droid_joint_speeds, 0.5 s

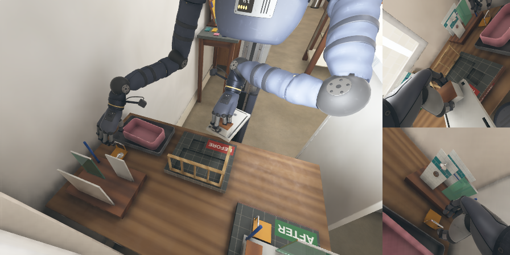R joints 4 13 12 88 -162 58 155, 524 -368 918, 3 -16 -99, 99 15 0, 39, tips 15 20 124, 21 73 126, 4 73 125, -12 74 122, -27 76 109. L joints 60 12 -120 121 14 -100 109, 304 7 983, 2 14 -99, -98 17 0, 36, tips 14 -20 124, 23 -71 125, 6 -71 125, -11 -43 56, -22 -42 51. Torso joints 922. Base. Camera 784 135 1487, -60 -33 -73, -47 88 -1

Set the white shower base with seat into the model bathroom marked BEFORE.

[0.00, 0.00, 0.00, 0.00, 0.00, 0.00, 0.00, 0.60, 0.000, 0.000, 0.000, 0.000, 0.000, 0.000, 0.000, 0.000, 0.000, 0.000, 0.000, 0.000, 0.000, 0.000, 0.000, -0.01, -0.17, 0.15, -0.41, -0.04, 0.62, -0.70, 0.78, 0.000, 0.000, 0.000, 0.000, 0.000, 0.000, 0.000, 0.000, 0.000, 0.000, 0.000, 0.000, 0.000, 0.000, 0.000, -0.001, 0.000, 0.000, 0.000]
